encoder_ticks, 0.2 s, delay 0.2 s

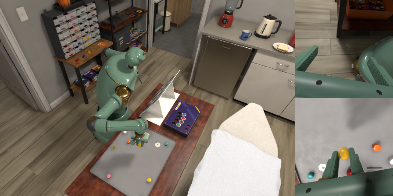R joints 103 118 -68 119 -121 122 -117, 332 -545 826, -1 -1 -100, -98 21 1, 23. L joints -63 28 31 129 109 -39 -78, 209 352 558, 49 -42 -77, -65 -76 0, 110. Torso joints 81. Base. Camera 403 -1207 1930, -4 71 -71, 100 8 3
3216,3391,1278,3404,666,3433,721,23,1333,2368,2402,3512,3290,1608,1155,110,81,0,0,2048

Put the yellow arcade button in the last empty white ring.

3189,3211,1357,3421,627,3497,879,0,1333,2368,2402,3512,3291,1608,1155,110,81,0,0,2048
